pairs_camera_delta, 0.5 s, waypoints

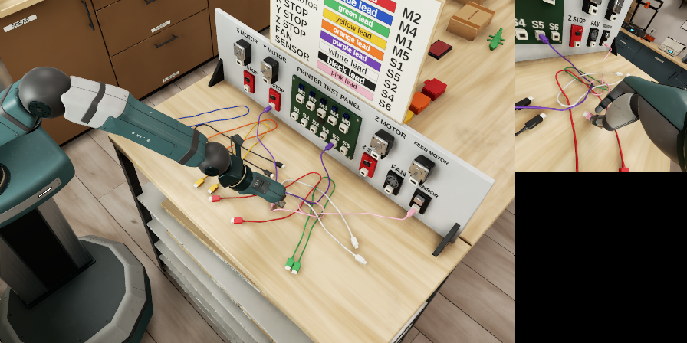R 41 70 1188, 15 36 92, 90 33 -27, 1, tips 15 35 125, 16 58 126, 7 43 74. Base. Camera 1009, -1 -62 -78

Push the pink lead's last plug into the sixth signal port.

position x=+3 y=+2 z=+3 rotation rx=+0.9 ry=+1.2 rz=+0.4 grip=-1 thumb thumb_x=+0 thumb_y=+1 thumb_z=+0 index index_x=+0 index_y=-1 index_z=+0 middle middle_x=-1 middle_y=+0 middle_z=+0 | base forward=+0 left=+0 turn_left=+0.0
